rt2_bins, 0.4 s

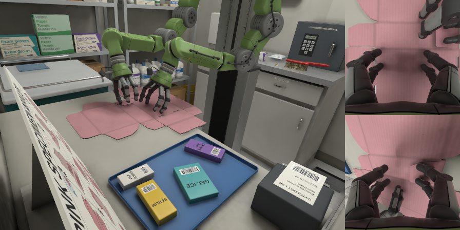R 575 -32 920, 0 42 -91, -1 -91 -42, 60, tips 18 -38 146, 18 38 147, -18 38 146, -18 -38 147. L 506 43 907, 48 0 -88, -1 -100 0, 90, tips 18 53 147, 18 -53 146, -18 -54 147, -18 53 147. Base. Camera 968 709 1279, -59 -67 -46, -77 64 5

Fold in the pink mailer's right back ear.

0 129 128 127 128 128 128 133 128 128 128 128 128 128 128 128 128 128 128 128 128 128 128 128 128 128 73 128 128 128 128 128 128 128 128 128 128 128 128 128 128 128
